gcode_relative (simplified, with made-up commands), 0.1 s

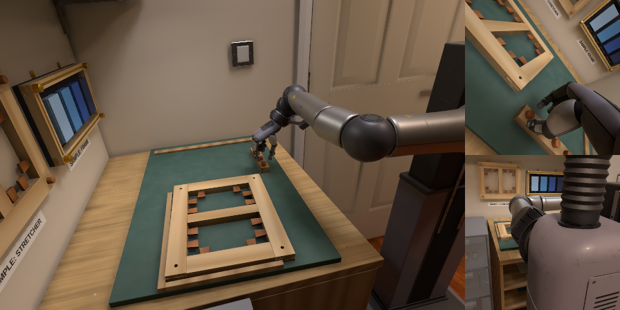R -241 -562 64, 0 0 -100, -3 -100 0, 13, tips 12 21 104, 13 57 105, 6 37 62, -9 34 56. Base. Camera 437 -761 449, -88 13 -46, 19 98 -8

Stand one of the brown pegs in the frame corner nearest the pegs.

G91 G1 X-0.2 Y-1.2 Z-2.3 A0.0 B0.0 C0.0 S13.0
